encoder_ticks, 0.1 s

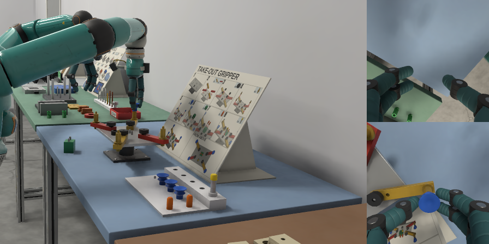R joints 141 24 -88 59 114 -90 -2, 539 101 983, 3 3 -100, 39 92 4, 22, tips 0 -20 146, 12 20 147, -12 19 147. L joints 134 104 -81 121 -64 101 -94, 392 335 1005, 0 0 -100, -78 -63 0, 41, tips 0 30 145, 12 -29 146, -12 -29 146. Torso joints 367. Base. Camera 250 -1367 1217, 29 94 -19, 96 -29 5
3649,2316,1051,2725,3347,1026,2028,22,0,-20,146,12,20,147,-12,19,147,3571,3237,1123,3421,1315,3193,979,41,0,30,145,12,-29,146,-12,-29,146,367,0,0,2048

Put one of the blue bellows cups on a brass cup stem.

3649,2316,1051,2725,3347,1026,2028,30,0,-25,146,12,25,147,-12,24,147,3571,3237,1123,3420,1315,3193,979,41,0,29,146,12,-29,146,-12,-28,147,367,0,0,2048
